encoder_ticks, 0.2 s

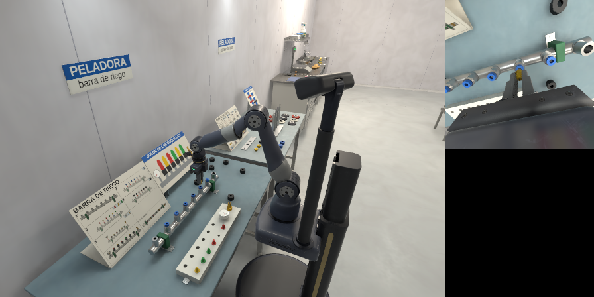R joints -7 32 84 0 64 7, 516 60 147, 1 1 -100, 0 -100 -1, 12. Torso joints 505. Base. Camera -69 985 925, 38 -80 -47, -90 -43 -1
1966,2414,3000,2052,2773,2128,12,505,0,0,2048

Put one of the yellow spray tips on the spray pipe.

1966,2425,3010,2052,2753,2128,8,505,0,0,2048
